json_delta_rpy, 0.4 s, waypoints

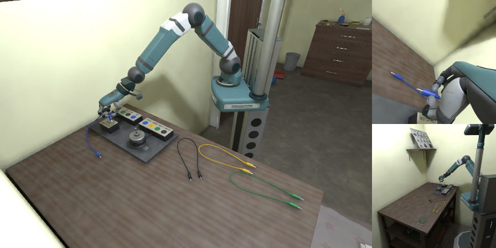R 671 293 130, 29 5 -96, 83 49 27, 4, tips 17 29 106, 20 52 107, 6 45 66. Base. Camera 327 1087 667, -2 -80 -60, -100 3 -2

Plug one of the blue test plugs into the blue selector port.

{"arm": {"position": {"x": -30.1, "y": -55.2, "z": -2.9}, "rotation": {"roll": -20.5, "pitch": -8.6, "yaw": 15.9}, "grip": 0.02, "thumb": {"thumb_x": 0.0, "thumb_y": 1.3, "thumb_z": -0.7}, "index": {"index_x": 0.4, "index_y": -2.8, "index_z": -1.6}, "middle": {"middle_x": 0.0, "middle_y": 0.0, "middle_z": -0.4}}, "base": {"forward": 1.2, "left": 0.0, "turn_left": 0.0}}
